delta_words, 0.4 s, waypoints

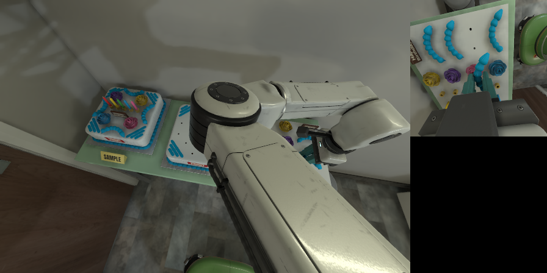R 347 485 156, 0 100 0, -17 0 -98, 20. Base. Head 10 64. Camera 579, 0 90 44, 100 0 0

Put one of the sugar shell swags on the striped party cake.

R left 148 up 19 away 13 tipaway 0 close 2
